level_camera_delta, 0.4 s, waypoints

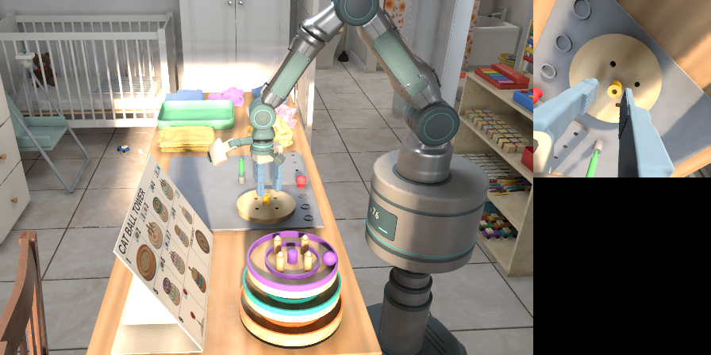R -6 752 1321, 1 100 0, -89 1 -45, 38. Base. Camera 823, 0 47 88, 100 -1 0

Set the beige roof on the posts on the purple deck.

R502529500501500501493 B500500500
